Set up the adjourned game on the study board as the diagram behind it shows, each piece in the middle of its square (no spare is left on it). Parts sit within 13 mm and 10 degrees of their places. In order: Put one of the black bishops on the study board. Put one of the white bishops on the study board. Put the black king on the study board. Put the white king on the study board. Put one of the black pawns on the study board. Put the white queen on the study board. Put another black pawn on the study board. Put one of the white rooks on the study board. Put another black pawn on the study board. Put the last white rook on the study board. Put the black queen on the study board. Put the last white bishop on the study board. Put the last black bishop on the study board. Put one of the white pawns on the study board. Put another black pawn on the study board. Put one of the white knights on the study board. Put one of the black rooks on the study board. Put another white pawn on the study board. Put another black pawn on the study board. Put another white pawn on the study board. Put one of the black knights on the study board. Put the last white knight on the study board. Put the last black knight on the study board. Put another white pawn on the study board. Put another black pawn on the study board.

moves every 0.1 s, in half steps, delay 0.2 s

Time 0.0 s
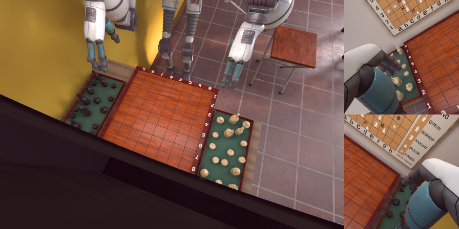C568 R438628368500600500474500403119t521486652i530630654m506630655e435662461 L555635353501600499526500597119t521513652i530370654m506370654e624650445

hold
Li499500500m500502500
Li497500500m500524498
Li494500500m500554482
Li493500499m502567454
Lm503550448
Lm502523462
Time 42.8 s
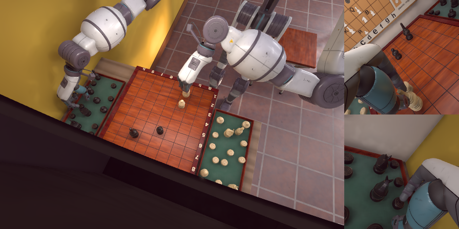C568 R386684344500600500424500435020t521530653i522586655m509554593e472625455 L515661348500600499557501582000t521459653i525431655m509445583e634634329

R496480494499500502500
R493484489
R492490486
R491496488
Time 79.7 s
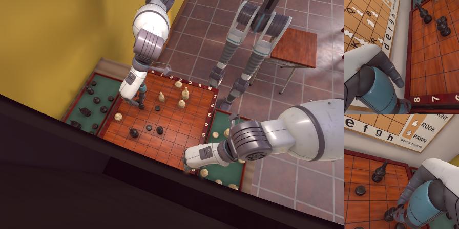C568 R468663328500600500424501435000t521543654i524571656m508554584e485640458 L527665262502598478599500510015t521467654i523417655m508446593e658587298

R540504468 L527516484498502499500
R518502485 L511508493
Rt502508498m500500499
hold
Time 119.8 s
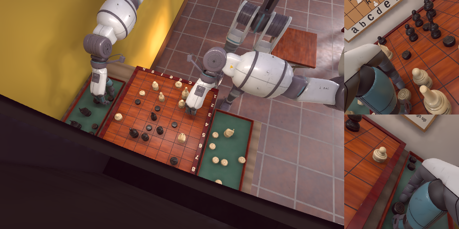C568 R418687352500600499465499406015t521532653i523582654m509554587e470624480 L522680331500600499541501591015t521469654i524421655m508446586e642623318

L500486500t501503499i499494499
L501472498t500499500
Ri500499500 L501462496m500500503
L503462492t500498500i500501500
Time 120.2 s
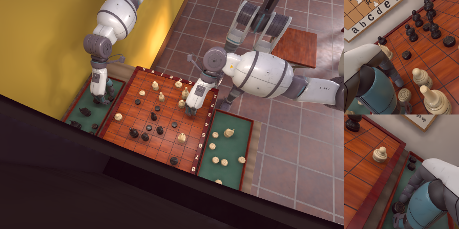C568 R418687351500600499465499406013t521534653i523581654m509555586e470624480 L522678331500600499541501591022t521472653i523413654m509446589e642623317

R500496500t500502500 L509468482m500500503e510480484
R500486500i500498500 L519476466e524476481
R503472497t500502500 L531488443e544476478
R510460495t500502500 L541494428e559476479
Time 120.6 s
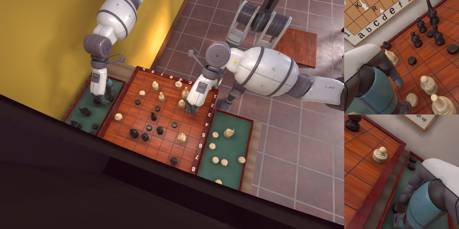C568 R418687352500600499465499406013t521535653i523581654m509555586e470624481 L523671328500600499541501591020t521470653i523414654m509446592e644619315

R529456485t500503500i500497500 L551504412e571474481
R548454473500498500500 L552506404e575472483
R570462460t500503499 L556512399e576472485
R583474454t501504499i501495499 L556520399e574476489
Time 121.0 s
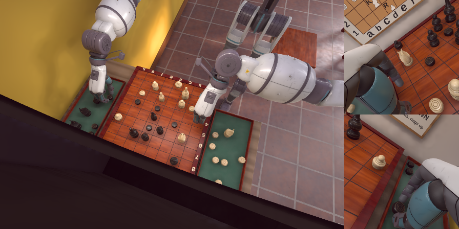C568 R423677349500600499465499406012t521535653i523581655m509555586e469622481 L533670311500600498541501591020t521470653i523414654m509446592e657614311

R589480449 L556518399e571474492
R590486452503500499500 L555518401499502502500e563474496
R590496452t500504499 L555518403e559476496
R590502452 L553522407e552480498
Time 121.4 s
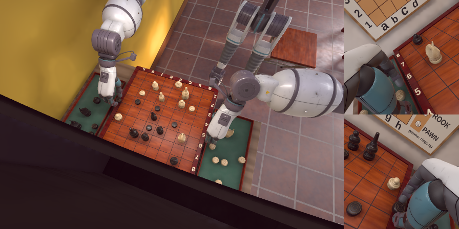C568 R440673339500600500466500406012t522536653i523580655m509555586e471626476 L544674291500600499541501591020t521470653i523414654m509446592e671609309

R586508453500498500500 L545520418e540484500
R580508455500498500500 L536516432e530488500
R562510465 L525514456e519494501
R542512479 L516514474e512498502
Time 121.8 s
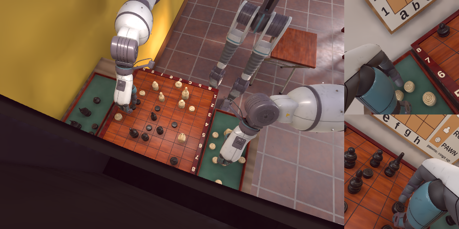C568 R457674330500600500466500406011t521536653i523580655m509555586e476632468 L554678274500600499542501591020t521470653i523414655m509446592e679605308

R516504491 L507506488
R505500498
L499502502498500499500
hold
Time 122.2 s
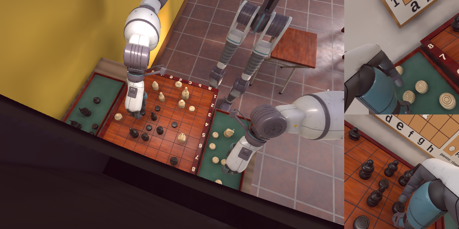C568 R463675327500600500466500406011t521536653i523580655m509555586e478633465 L556679270499600499542502591020t521470653i523414655m509446592e681605309

L500500500
hold
R500502500 L502502501
R498510499 L500512500
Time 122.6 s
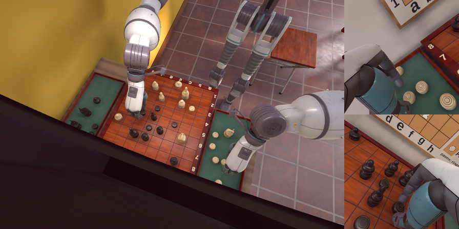C568 R463675327500600500466500406011t521536653i523580655m509555586e478634465 L556679270500600498542502591020t521470653i523414655m509446592e681605309

R498518499 L500524500
R499524502 L500532500
R499522502 L500530500
R500516500 L500522500
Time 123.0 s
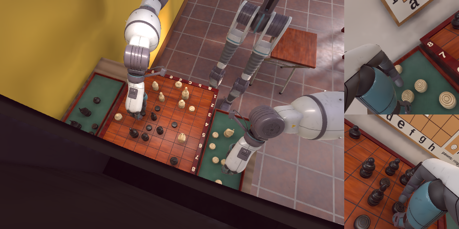C568 R463678327500600500466500406011t521536653i523580655m509555586e479634465 L556683270500600498542502591020t521470653i523414655m509446592e680607309

R500510500 L500514500
L500508500
Lt500499500
hold
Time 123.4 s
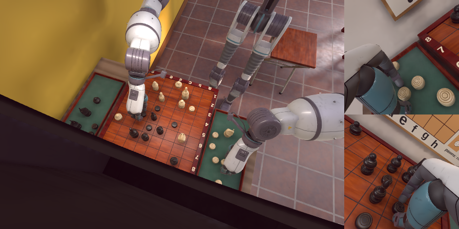C568 R463681327500600500466500406011t521536653i523580655m509555586e479635465 L556686270500600498542502591020t521470653i523414655m509446592e680608310

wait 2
R499500497500498500500t500502500i500498500 L500506500500502500500t500497500i500502500
R499500497500496500500t500499500i500499500 Lt500496500i500504500
Ri500501500
R500500500t500499500 L500506500497502501500t500495500i500504500
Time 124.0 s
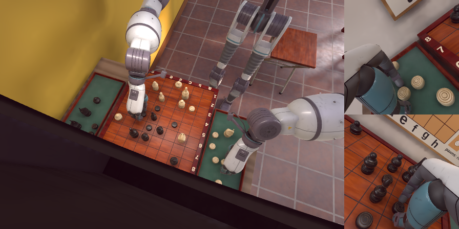C568 R463681327500600500467500405012t521535653i523581655m509555586e479635465 L556686270500600499543501590019t521469653i523415655m509446592e680608310

Rt500499500i500502500 Li500504500
L501506498t501494500i501504500
Rt500495500i499505500 Lt501494500i501504500
Rt500496500m500500503 Lt501494499i501504500
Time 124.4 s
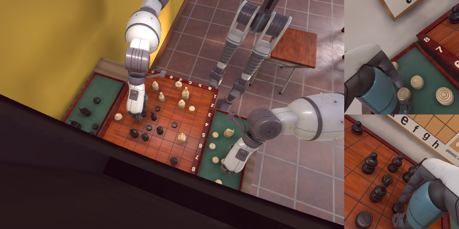C568 R463681327500600500468500405014t521534653i523582655m509555586e479635465 L556686270499600498543502590015t521468654i523420655m509446592e680608310

R499492497m500499504 Lt501496499i500502500
R498484499m500499505 Lt501495499i500502499m500500497
R496472499m500500504 Lt501493499i500504499m500500496
R494470498 L501504498
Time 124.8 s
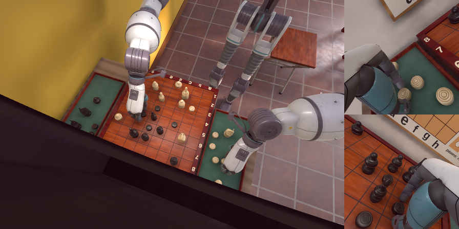C568 R463680327500600500468500405020t521530653i523586655m509554589e479634465 L556686270499600498543502590013t521467654i524421655m509446592e680608310

R483468494501500503500m500501502 L501498498m500500496
R469470493502500505500 L500488500
R447474489504500508500 L494472504500502500500e501486492
R430478487503498510500 L486458514500504500500e496480488
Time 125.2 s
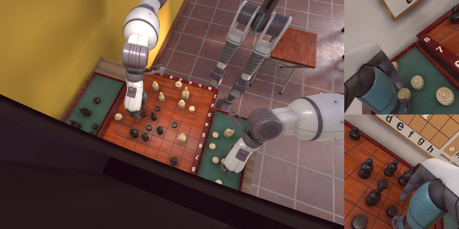C568 R461674327499600501468500405020t521530653i523587655m509554592e476632464 L556686270499600498543502590012t521466654i523421655m509446587e680608310

R417484487504498512500 L473450528500510500500
R410486484505498515500 L460448545501516498500
R406490483505496515500 L445444558501522498500
R404492482503496514500 L431446571500526500500e461486486
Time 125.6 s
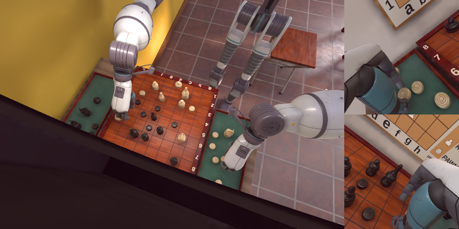C568 R446669324492600503469501405020t521530653i523587655m509555593e472627459 L552677274499600498548502588012t521465654i523421655m509446586e679604308

R404494484503498514500 L426452579502530501500e452488487
R404494482503498516500 L424454581503530499500e447488487
R406496483505498517500 L424464581503530499500e441494491
R406498483505498517500 L424474581500530500500e437498492
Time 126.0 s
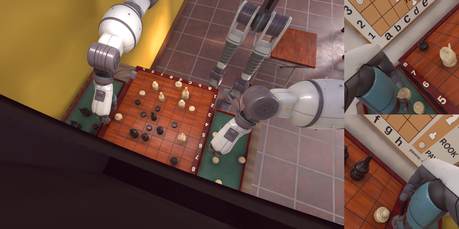C568 R424667320481598507471501404020t521530653i523587655m509555593e469621451 L537666290499600498565502576012t521465654i523421655m509446586e670602305

R406498483503498516500 L425490583500530500500e437504496
R406500483503496516500 L425502583502530501500e434510501
R406498483503496516500 L424516579502530501500e431514507
R410500484503498516500 L429532576502528501500e434520512
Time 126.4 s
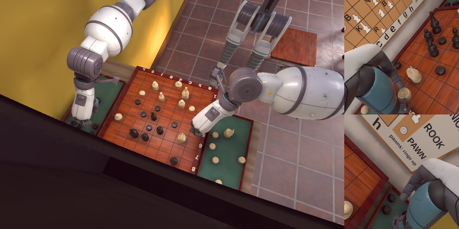C568 R407667317473596509472501404020t521530653i523587655m509555593e468616442 L523663305500600498578501563012t521465654i523421655m509446586e656602304

R422502486503498514500 L439542567502524501500e441524515
R438500488502498511500 L450542554502520501500
R458498491501498509500 L465540536500514500500t500496499m500500499
R476500496 L481534523500508500500
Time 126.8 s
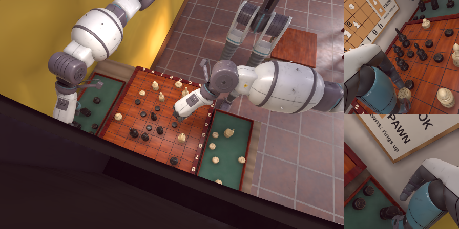C568 R389667315464593511474501403020t521530653i523587655m509555593e467610432 L509669319500600499588500547012t521465654i523421655m509446586e644606307

R490500498 L492520510
L499508504
R500500500
L500502500
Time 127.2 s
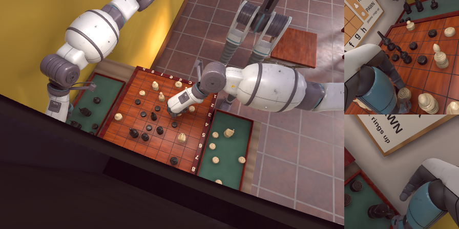C568 R384667314462592511475501403020t521530653i523587655m509555593e467609430 L506675323500600499590500543012t521466654i523421655m509446585e641609309

hold
R500502500500498500500t500497500i499502499
R500506500500492500500t500495500i499505499 L500504500
R501508503499486502500 L498506499
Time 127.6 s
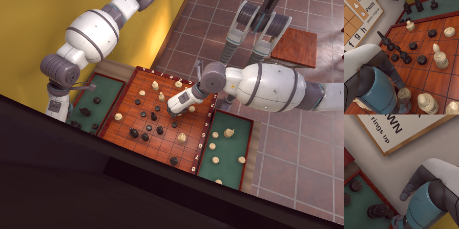C568 R384667314461592511475501403020t521530653i523587655m509555593e468609430 L506675323500600499590500543012t521466654i523421655m509446585e641609309

R501510503500482500500 L499510497
R501514503500482500500 L499510497
R500516500500484500500 L498514499
R502530501500488500500 L498516499
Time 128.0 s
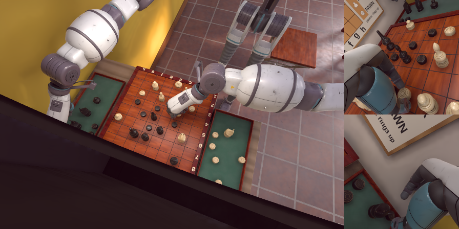C568 R384668314460591507485501401028t521525653i522591654m509555593e467609431 L505676323500600499590500543012t521466654i523421655m509446585e641610309

R500544500 L498516499
R500552500 L500512500
R500542500 L500508500
R499526502 L500504500
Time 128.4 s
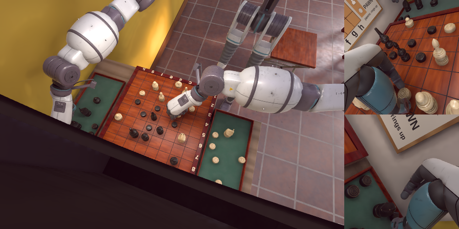C568 R385675314460591504491501400028t521525653i522592654m509555593e469611430 L505679323500600499590500543012t521466654i523421655m509446585e641611310

R499516502 L500502500
R502510501
hold
hold
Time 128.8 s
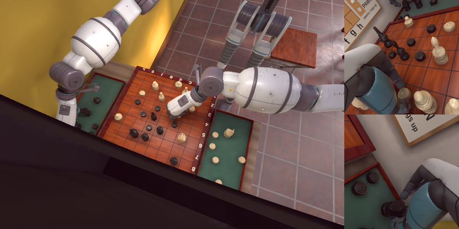C568 R384680314460591504491501400028t521525653i522592654m509555593e470612429 L505680323500600499590500543012t521466654i523421655m509446585e641612310

hold
Rt500505500i500498500 L500502500500502500500t500498499i501502499
R500500500500502500500t501506500i501496500 L500502500500504500500t501500500i500501500
Lt500501500i500499500
Rt500504500i500497500
